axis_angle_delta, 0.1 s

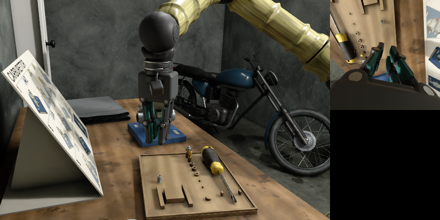R 711 8 913, 1 0 -100, 92 -38 0, 17. Camera 746 655 1164, -8 -96 -28, -100 8 1

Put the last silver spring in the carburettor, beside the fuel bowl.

position: -1.0 3.8 -2.1; rotation: 0.03 -0.01 -1.00 16.5
